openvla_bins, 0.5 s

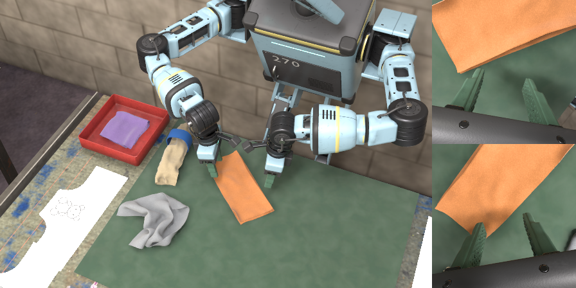R 1 64 1577, 18 66 73, -20 75 -63, 52. L 157 91 1549, -9 63 77, 18 -75 63, 54. Base. Camera 2158, -3 -66 -75

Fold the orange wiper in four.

134 150 125 126 86 82 129 110 126 145 126 89 79 139 128 128 128
